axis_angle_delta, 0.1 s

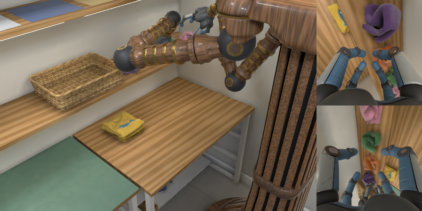R 683 -269 570, 74 0 -67, -48 71 -52, 100, tips 0 -60 179, 60 0 179, 0 59 179, -60 0 179. L 735 -2 470, 51 1 -86, 76 46 46, 34, tips 0 27 177, 27 0 177, 0 -27 176, -25 0 177. Base. Camera -408 1125 1196, 59 -59 -55, -72 -69 -3

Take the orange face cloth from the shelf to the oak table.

right position: 0.0 0.0 0.0; gripper: 10.0; thumb: 0.0 0.0 0.0; index: 0.0 0.0 0.0; middle: 0.0 -0.1 0.0; ring: 0.0 0.0 0.0
left position: 1.8 -1.3 -1.8; rotation: -0.18 0.97 0.17 5.6; gripper: 4.0; thumb: 0.0 0.3 0.1; index: 0.4 0.0 0.2; middle: 0.0 -0.4 0.2; ring: -0.5 0.0 0.2
base: 0.0 0.0 0.0
